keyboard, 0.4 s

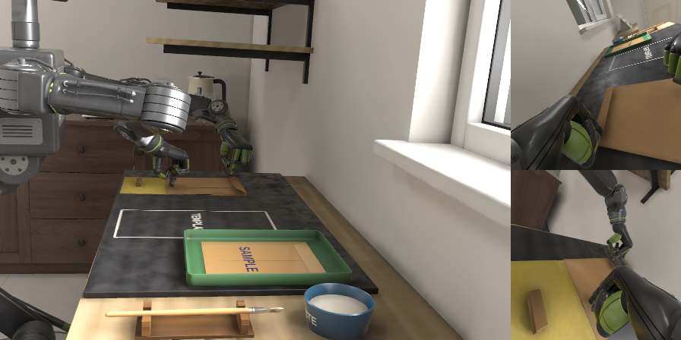R -207 384 1459, 13 98 14, 66 -19 73, 0, tips 21 44 80, 18 45 123, 6 43 74, -10 40 67, -22 39 60. L -47 375 1585, -3 96 -29, -67 20 71, 0, tips 21 -44 80, 17 -46 124, 6 -44 74, -10 -40 66, -22 -39 60. Base. Camera 413, 1 22 97, 100 -6 0

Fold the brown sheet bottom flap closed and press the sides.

R> index 0 -1 0 L> s5 index 1 1 0
